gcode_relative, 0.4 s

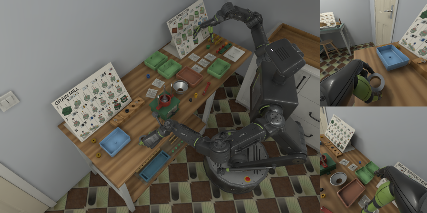R 435 -311 316, 4 25 -97, 98 -18 0, 96, tips 15 -12 123, 21 106 124, 4 106 125, -13 107 122, -28 104 102. L 678 319 49, 46 -27 -85, -50 -87 1, 35, tips 14 -11 124, 15 -78 125, 6 -45 63, -10 -42 57, -22 -41 51. Base. Camera 435 937 1287, 13 -57 -81, -98 -21 -1

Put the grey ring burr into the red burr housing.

T1 G91 G1 X-0.3 Y-0.2 Z0.1
T2 G91 G1 X-11.3 Y-36.2 Z79.0 A0.0 B0.0 C0.0 S19.9
T2 M100 (thumb) 1.3 -0.3 -0.1
T2 M100 (ring) 0.4 -1.7 -0.8
T2 M100 (little) -0.4 -1.0 0.2
